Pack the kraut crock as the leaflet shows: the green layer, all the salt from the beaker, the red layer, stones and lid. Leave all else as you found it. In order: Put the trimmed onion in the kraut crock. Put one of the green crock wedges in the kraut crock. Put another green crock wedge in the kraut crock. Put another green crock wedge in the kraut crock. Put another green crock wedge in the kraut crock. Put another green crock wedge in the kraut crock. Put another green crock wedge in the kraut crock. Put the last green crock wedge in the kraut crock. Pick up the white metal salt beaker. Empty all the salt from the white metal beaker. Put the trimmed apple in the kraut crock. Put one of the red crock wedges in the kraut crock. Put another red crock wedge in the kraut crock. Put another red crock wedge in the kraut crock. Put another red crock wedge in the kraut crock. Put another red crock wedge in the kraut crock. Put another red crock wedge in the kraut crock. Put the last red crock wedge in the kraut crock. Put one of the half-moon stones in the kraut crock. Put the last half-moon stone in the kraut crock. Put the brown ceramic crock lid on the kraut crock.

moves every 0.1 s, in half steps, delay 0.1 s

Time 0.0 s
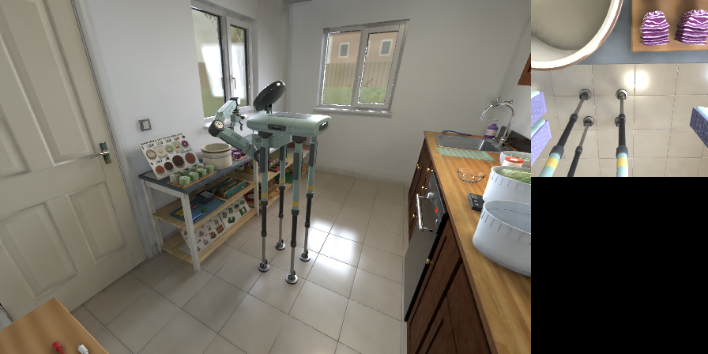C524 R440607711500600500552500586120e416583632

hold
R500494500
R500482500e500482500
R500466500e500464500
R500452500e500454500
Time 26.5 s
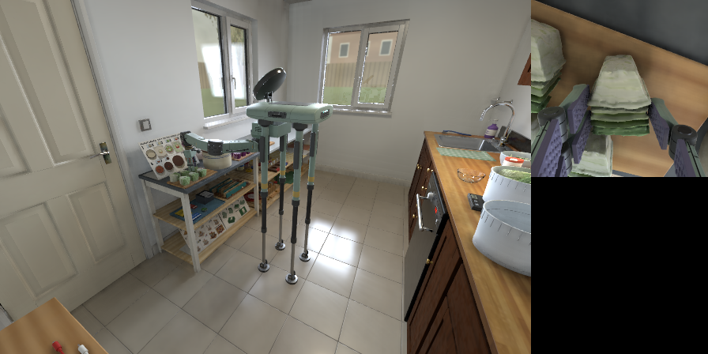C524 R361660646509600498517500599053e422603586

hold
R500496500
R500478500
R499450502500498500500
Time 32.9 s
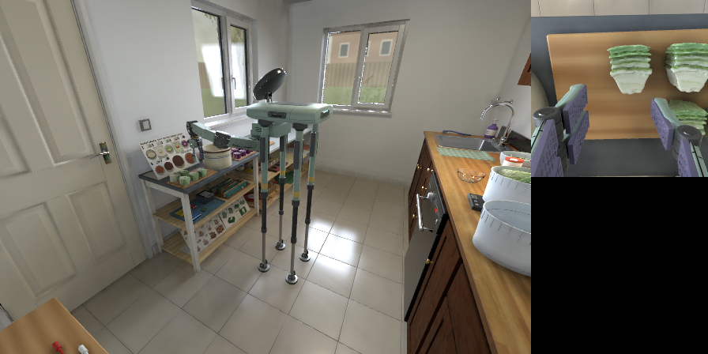C524 R375643637507600497451501413059e435590576

R499512487
R499502497
hold
hold
R512518496500500500509
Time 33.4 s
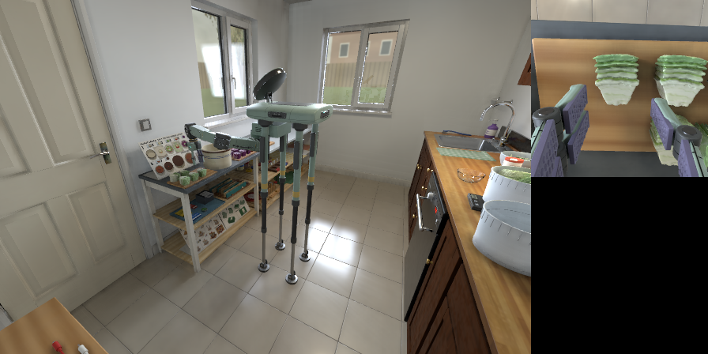C524 R375644636508600496453500412059e435590576

R525540491500498500500
R526554489500496500500
R520556493
R512552496
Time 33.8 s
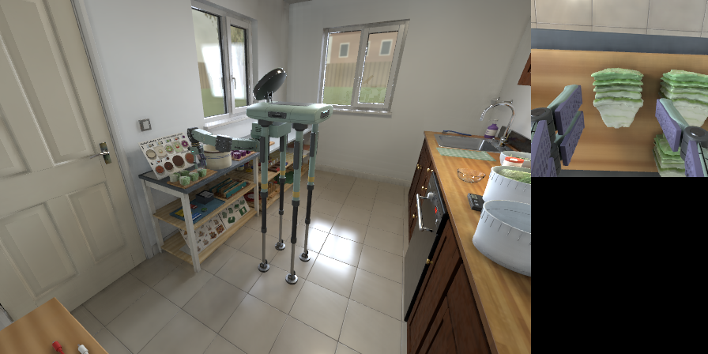C524 R380654634508600496454500411068e438594572

R505546498
R500526500
hold
hold
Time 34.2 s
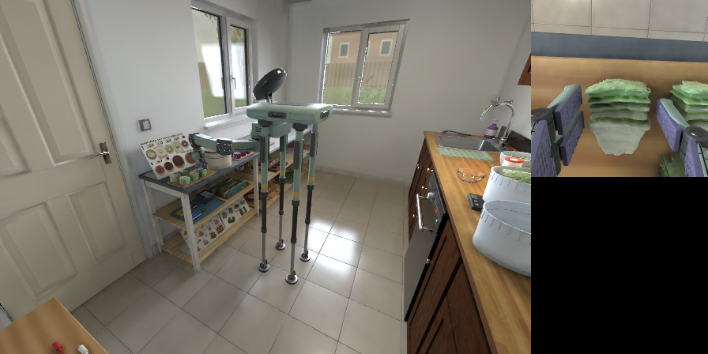C524 R380661634508600496454500411068e438597572

hold
R500500500500500500472
hold
hold
hold
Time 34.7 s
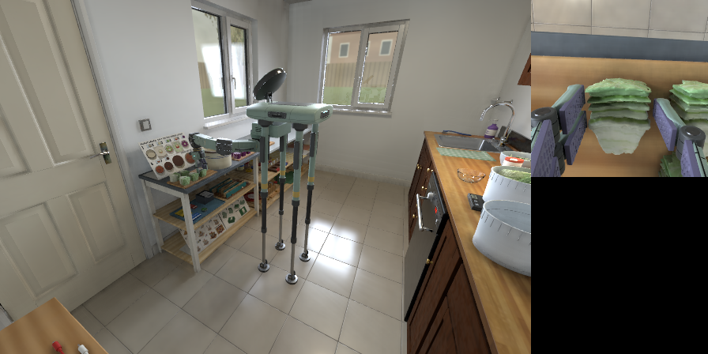C524 R380661634508600496454500411056e438597572

hold
hold
hold
hold
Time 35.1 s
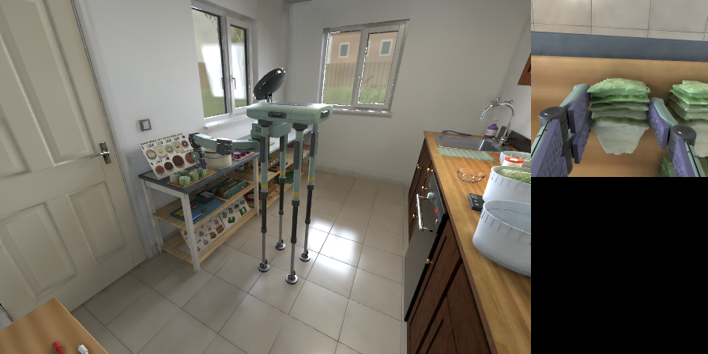C524 R380661634508600496454500411053e438597572

R500488500
R500466500
R500438504500504500500
R501414513500514500500
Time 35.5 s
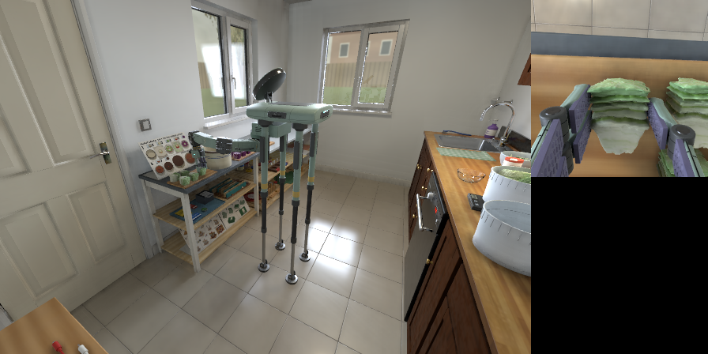C524 R380654634508600496453500412052e439594572

R500408530500534500500
R501414550498558499500
R501424561498576499500
R502430564500580500500
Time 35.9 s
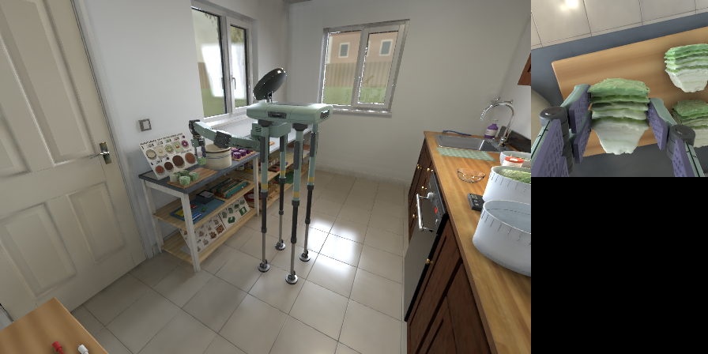C524 R380635643506600492423500436052e434587579

R502432568500582500500
R502438570500580500500
R501448581501580498500
R501464587500580500500
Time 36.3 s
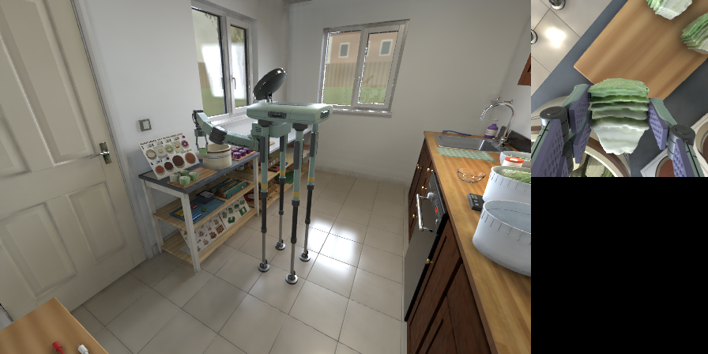C524 R381622659501600491400500492052e425583590

R501482591500580500500
R504494597500580500500e466484562
R504502597502578501500e470484561
R503502592502578501500
